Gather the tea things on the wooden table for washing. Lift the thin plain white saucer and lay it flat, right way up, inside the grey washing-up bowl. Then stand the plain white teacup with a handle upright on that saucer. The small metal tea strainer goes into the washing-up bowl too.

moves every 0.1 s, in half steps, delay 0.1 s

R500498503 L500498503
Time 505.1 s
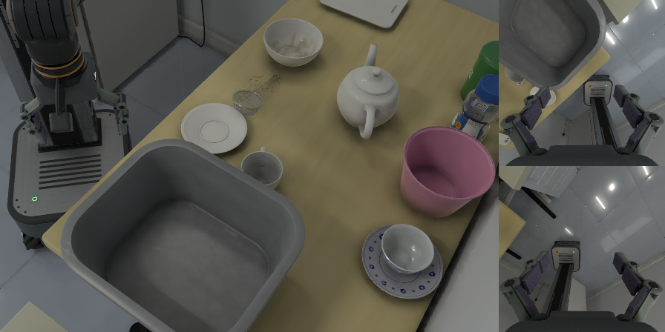C554 R338658355500600500402500481106e324630431 L445658376500600500402500481106e430630451

L503506500498500497500
L508518494495502494475
L516538501490506487500
L525552516487514482460
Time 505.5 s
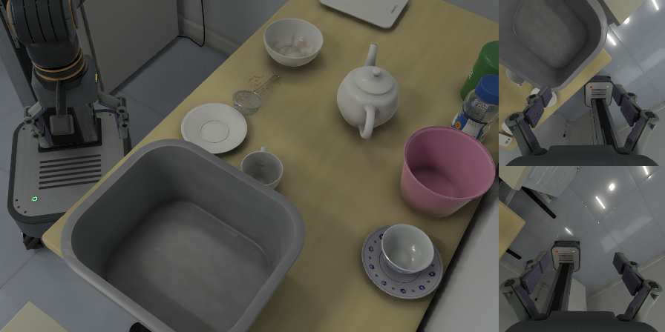C554 R338658355500600500402500481106e324629431 L446660375502600499402502482097e430630452

L533564548484522479460
L537568579485528476460
L537568602487532472500
L536568613489532468483
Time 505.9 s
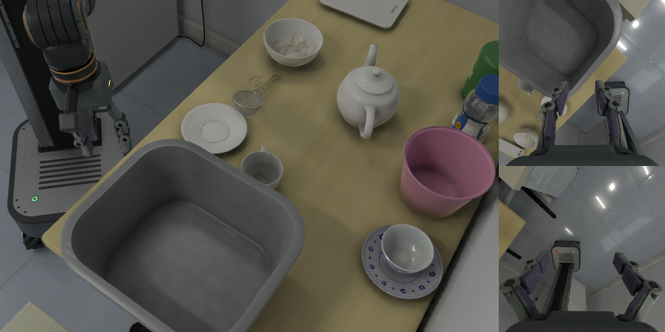C554 R339658355500600500402500481106e324629431 L451671383513598489401513494041e429644461

L537570615490530467500
R498498504 L537572615493528465494
L537574612493528465500
L536574611495528464497
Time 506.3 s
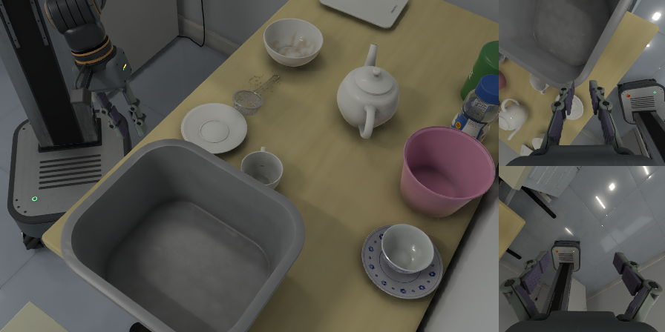C554 R338658355500600500402500481106e324629431 L457683402529593479406532510027e427662484

L537572612495528464500
L537572612494528462500
L537572612494528462500
L536572611494528462500
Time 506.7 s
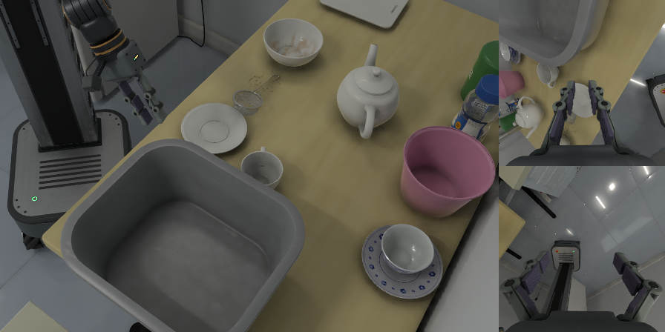C554 R338658355500600500402500481106e324629431 L463696420544584469418552523025e426669512

L535570609494526462500
L533572610493526460497
L532570609492526463500
L532568606492526463500
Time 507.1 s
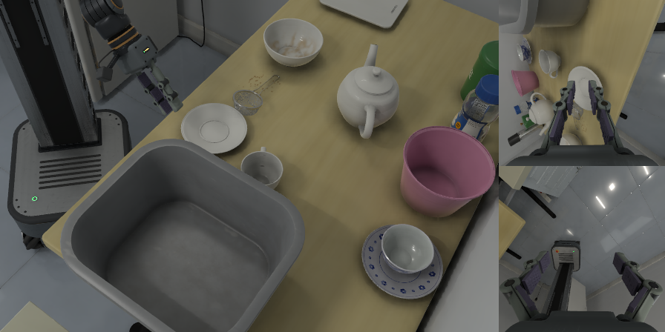C554 R339658356500600500402500481106e324629431 L469708439556572459436569533022e428664540

L526558591494522469500
L517546570496518478500
L510528543498512487500
hold
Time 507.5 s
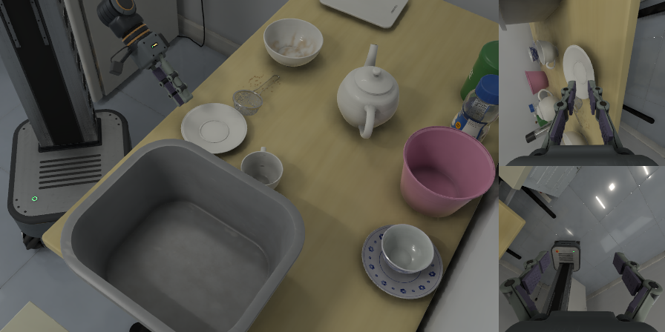C554 R339658356500600500402500481106e324629431 L474718453561560449453580538022e431655557

hold
L500498503
hold
hold
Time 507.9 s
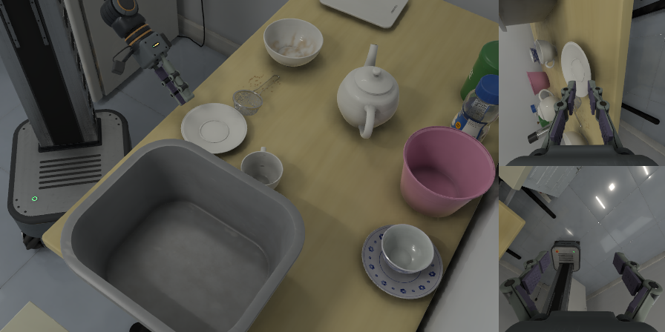C554 R339658355500600500402500481106e324629431 L474719455561559448455581538022e432654559

hold
hold
L500496503
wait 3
L500514500499498498500
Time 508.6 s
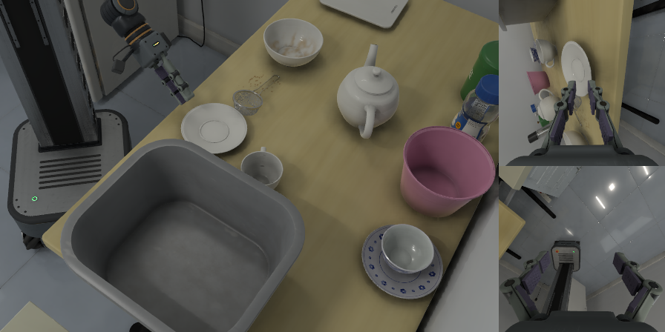C554 R339658355500600500402500481106e324629431 L474719455561559448455581538022e432654560

L505528496
L513540490
L521538484
L526526481
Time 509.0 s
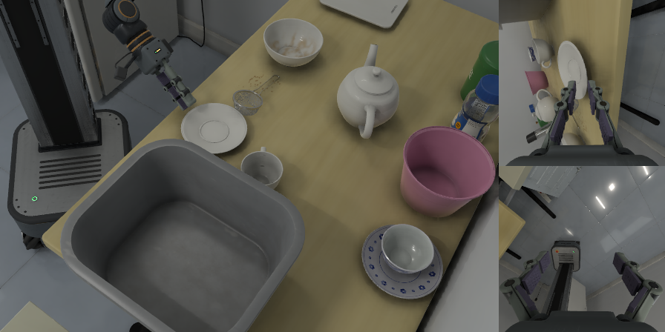C554 R338658355500600500402500481106e324629431 L476724454562558448455581537022e431656557

L524514482
L516502488
hold
hold
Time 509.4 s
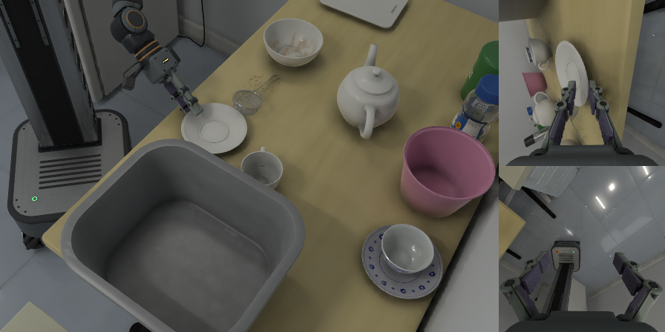C554 R339658355500600500402500481106e324629431 L479727451562559448455581537022e433658553

L498498501500500500478
hold
L498498501
hold
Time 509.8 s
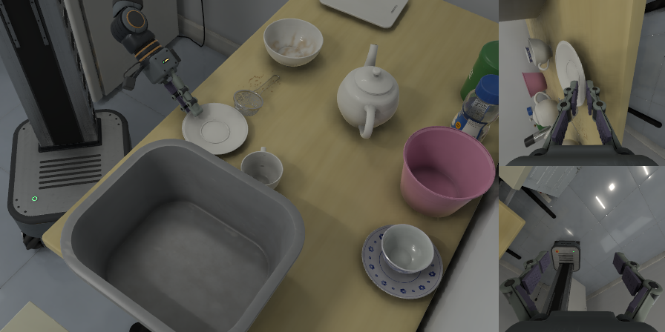C554 R339658356500600500402500481106e324629431 L479727451562559448455581538008e434658553

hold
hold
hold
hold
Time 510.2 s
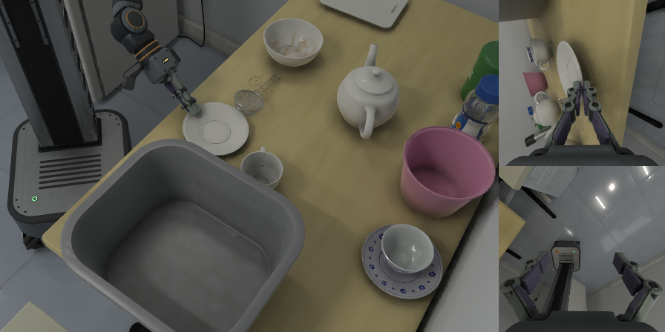C554 R339658355500600500402500481106e324629431 L479726450563558448455582537003e433658553

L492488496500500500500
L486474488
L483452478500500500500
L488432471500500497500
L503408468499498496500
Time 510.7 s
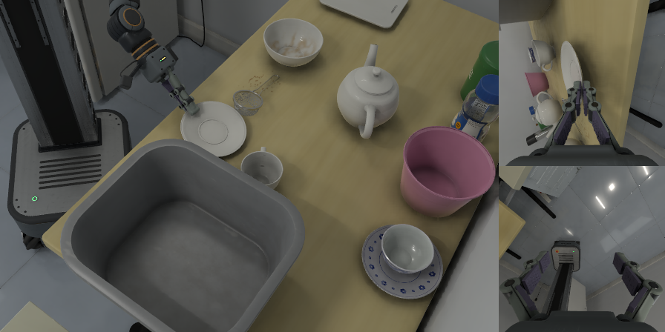C554 R339658355500600500402500481106e324629431 L478723449563558448455581537002e432658553

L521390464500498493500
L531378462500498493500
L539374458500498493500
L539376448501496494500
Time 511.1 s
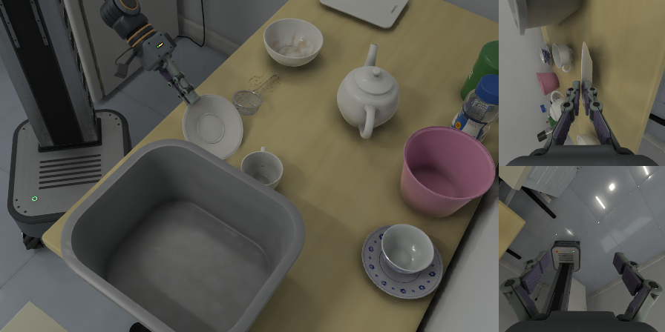C554 R338658355500600500402500481106e324629431 L480706443564557449457582537006e439657552

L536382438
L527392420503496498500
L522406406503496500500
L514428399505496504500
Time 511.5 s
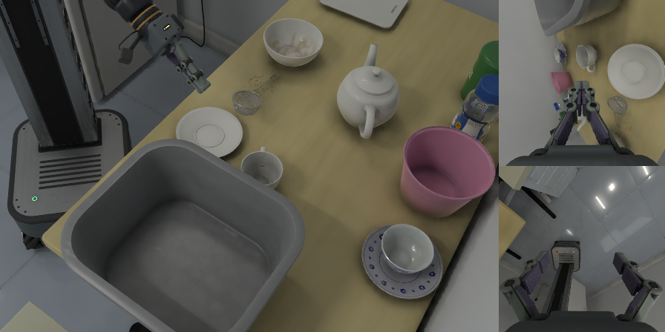C554 R339658356500600500402500481106e324629431 L486687433566556450458583537000e454655542

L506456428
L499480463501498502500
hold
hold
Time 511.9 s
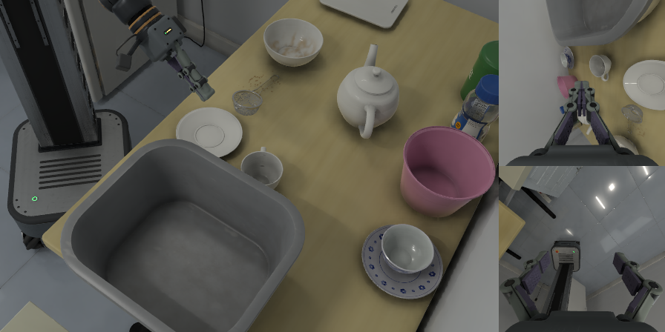C554 R339659355500600500402500481106e324629431 L488678419566558453456581539000e451661526

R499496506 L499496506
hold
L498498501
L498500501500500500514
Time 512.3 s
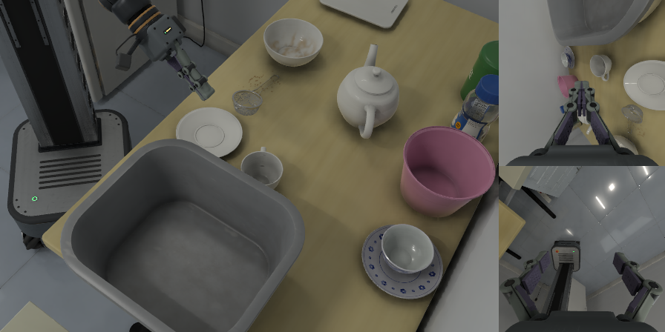C554 R339658356500600500402500481106e324629431 L488677419567558453456582538000e450661526

L494510512500500500507
L488524524500502500511
L479548546498504501500
L470572563498504501511
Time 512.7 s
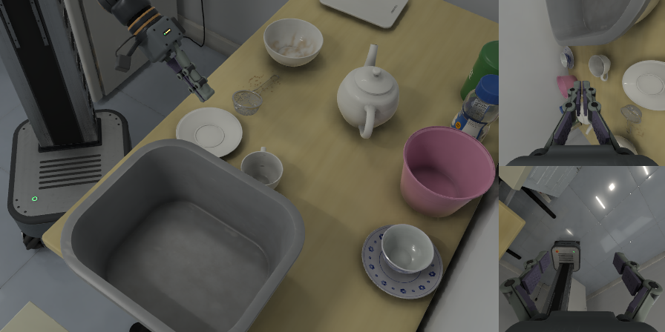C554 R339658355500600500402500481106e324629431 L487680421566558453456581538010e449661530

L465590577497506502500
L461600585498506504505
L459602586498506504500
L459604586500506503500
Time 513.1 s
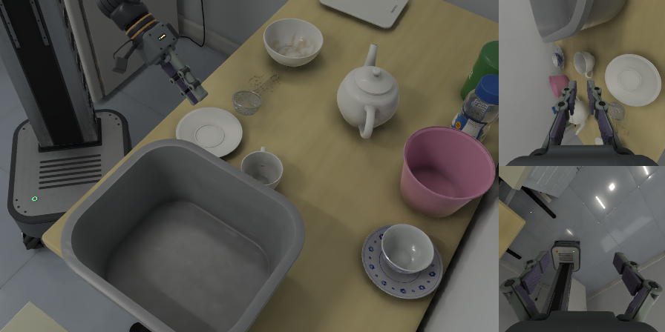C554 R339658356500600500402500481106e324629431 L482693431564558450456581538021e445660542

L460602583500506503500
L461596582500506503500
L468578567498506504500
L476558551
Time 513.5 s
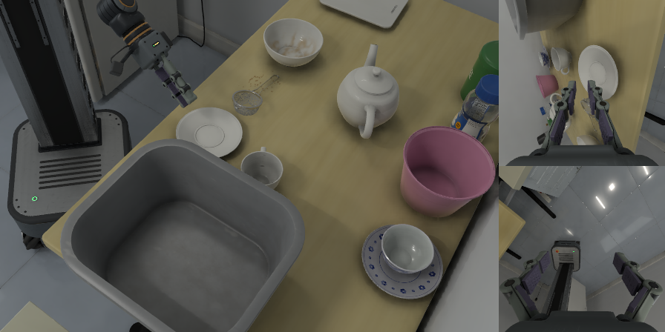C554 R339658355500600500402500481106e324629431 L476711445562559448456581539021e435657554

L486532528
L494516515
hold
hold
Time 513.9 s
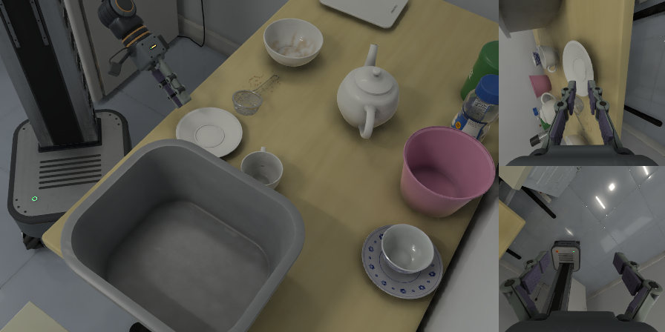C554 R339658356500600500402500481106e324629431 L473718452560559446456581539021e431655558

hold
R498498504 L498514501
L502530499
L508544491499500498500
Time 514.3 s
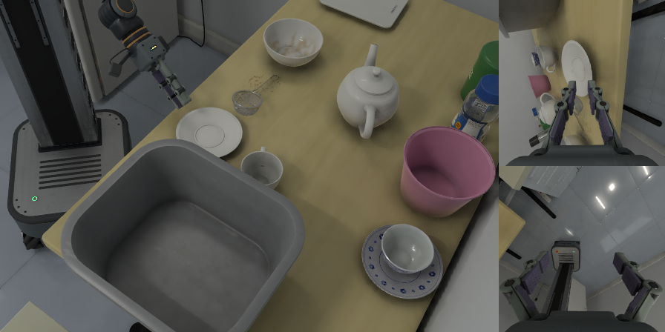C554 R339658356500600500402500481106e324629431 L473720452560559446456581539021e431655558

L515542484
L520530480
L521516482
L516504488
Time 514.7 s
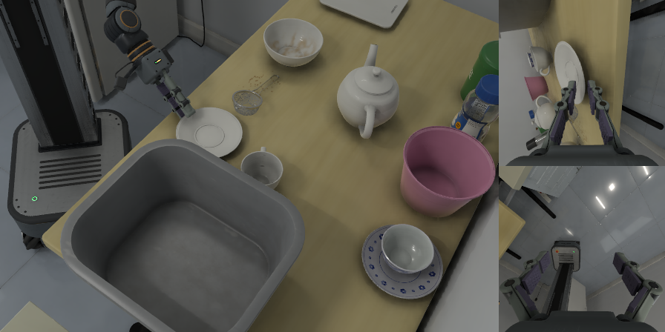C554 R339658355500600500402500481106e324629431 L475727449561558446457581539021e430658553

hold
hold
L500498500502500499479
hold
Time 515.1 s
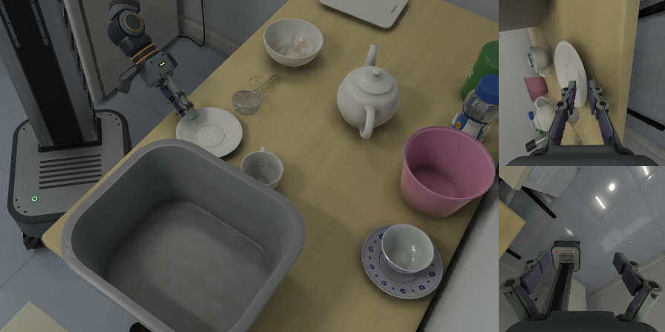C554 R339658356500600500402500481106e324629431 L477727448560558446456581539021e431659552

hold
hold
hold
hold
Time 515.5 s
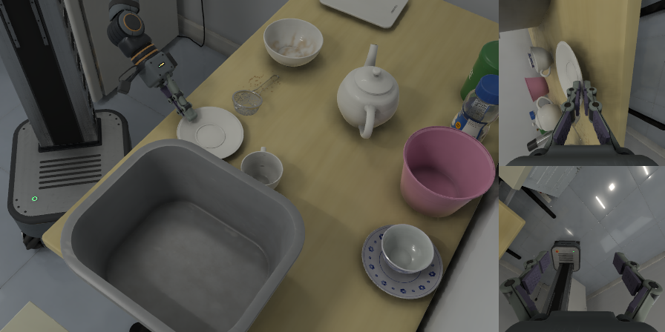C554 R339658356500600500402500481106e324629431 L477727447561558446457582539004e431659551

hold
hold
L500492503
L498484501500500500500
L498478501
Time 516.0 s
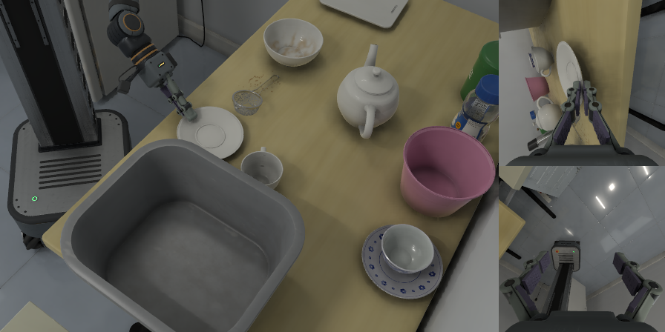C554 R339658355500600500402500481106e324629431 L477726447561558446458582539004e431659551

L498476501
L500466500
L500450497
L502424489
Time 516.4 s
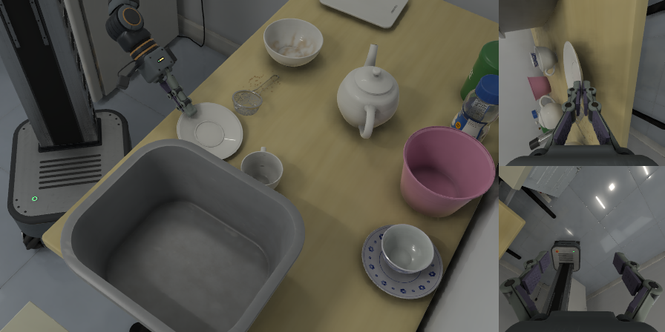C554 R339658355500600500402500481106e324629431 L477722447561558446457581539003e432658553

L503400480
L505378474
L504370469499498498500
L505368466500498500500
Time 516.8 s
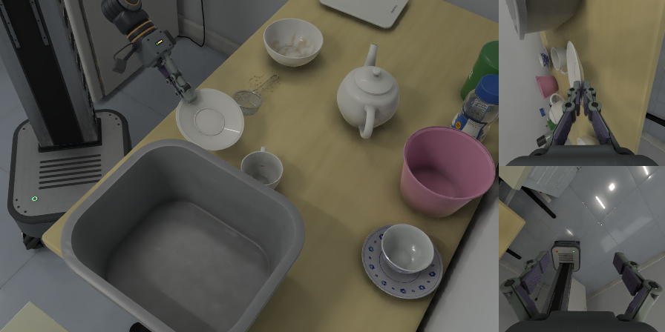C554 R339658356500600500402500481106e324629431 L478703444561559447456581540003e443654554

L504370459
L506376445501496502500
L507384430504494502500
L508398411506492505500
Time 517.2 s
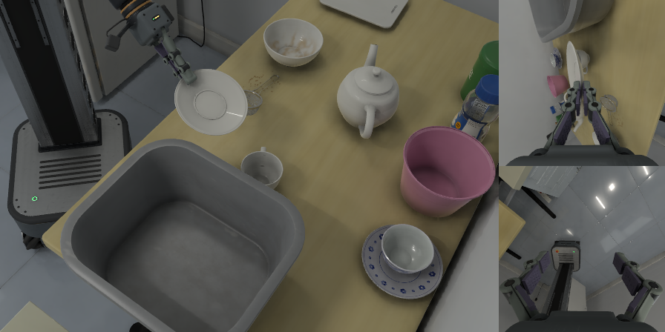C554 R339658356500600500402500481106e324629431 L479683435561561449454579540003e456652544

L506414398506492508500
L504436386507492510500
L504454379508490511500
L503470375510490513500
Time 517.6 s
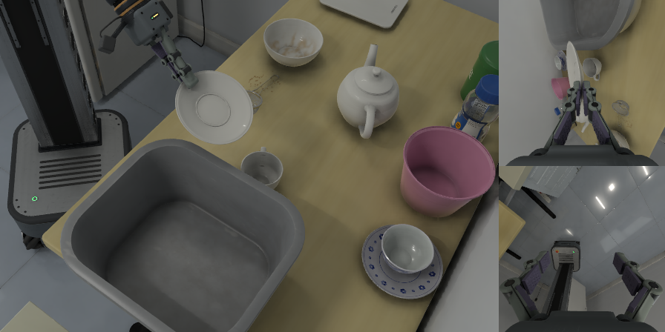C554 R339658355500600500402500481106e324629431 L481672419560567455448574542003e450661525

L501480372508490514500
L500486370508492514500
L500492370507492512500
L497498370507492512500
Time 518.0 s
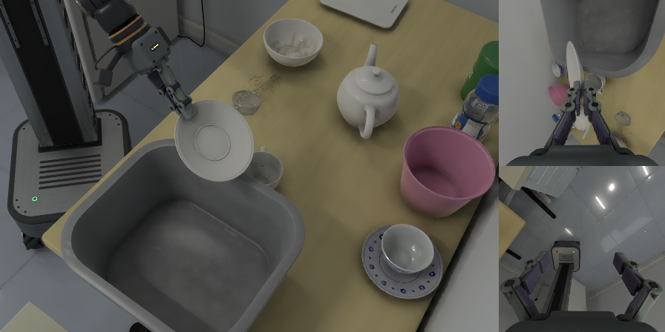C554 R339658355500600500402500481106e324630431 L482669397556575464439566543003e439663494

L494504372506492511500
L492508376503494510500
L490514384502496509500
L494514409499498506500
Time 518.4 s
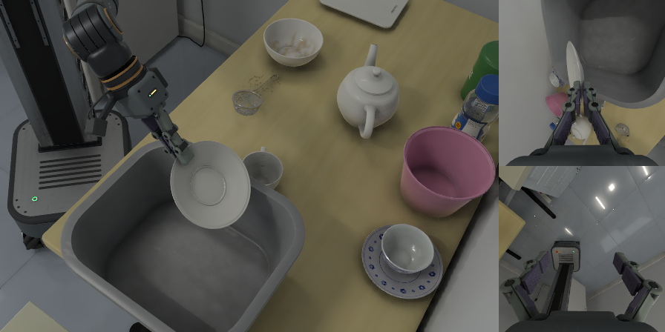C554 R339658355500600500402500481106e324630431 L481671374551580470432559543003e435651470

L493512438498498504500
L497506470
hold
hold
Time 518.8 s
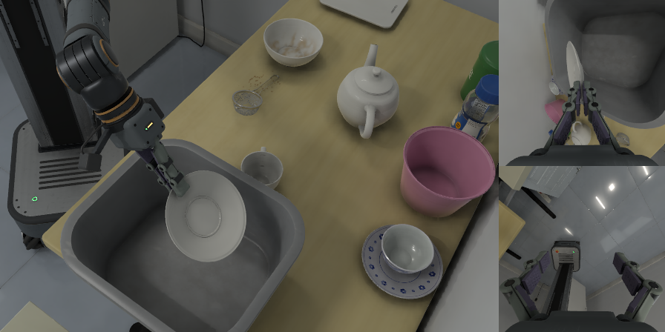C554 R339658355500600500402500481106e324630431 L480673363549582471430557543003e434640459

L501498504
hold
L500498503
R497506502e500500497 L500504503e501500494
R498518504e500514497 L498518504e501514494
